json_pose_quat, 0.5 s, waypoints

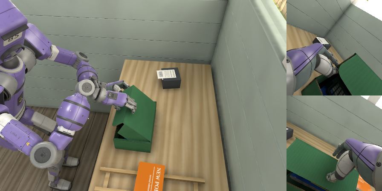R 594 -23 205, 28 14 -95, 96 -1 28, 60, tips 14 8 124, 21 83 125, 4 82 125, -12 82 122. L 587 126 139, 86 -45 -24, -46 -89 0, 0, tips 17 -38 124, 24 -53 126, 3 -53 125, -12 -48 120. Base. Camera 761 -643 984, -9 67 -74, 99 12 -1
{"right": {"position": [0.594, -0.023, 0.205], "rotation": [0.051, 0.694, 0.703, 0.147], "gripper": 0.060, "thumb": [0.014, 0.008, 0.124], "index": [0.021, 0.083, 0.125], "middle": [0.004, 0.082, 0.125], "ring": [-0.012, 0.082, 0.122]}, "left": {"position": [0.587, 0.126, 0.139], "rotation": [0.146, 0.766, -0.187, 0.598], "gripper": 0.000, "thumb": [0.017, -0.038, 0.124], "index": [0.024, -0.053, 0.126], "middle": [0.003, -0.053, 0.125], "ring": [-0.012, -0.048, 0.120]}, "base": [0.000, 0.000, 0.000]}

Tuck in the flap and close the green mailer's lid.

{"right": {"position": [0.594, -0.024, 0.203], "rotation": [0.056, 0.695, 0.701, 0.150], "gripper": 0.054, "thumb": [0.014, 0.014, 0.125], "middle": [0.004, 0.083, 0.125]}, "left": {"position": [0.586, 0.125, 0.140], "rotation": [0.150, 0.765, -0.191, 0.596], "thumb": [0.017, -0.052, 0.119], "index": [0.022, -0.044, 0.122], "middle": [0.004, -0.051, 0.124], "ring": [-0.012, -0.049, 0.120]}}
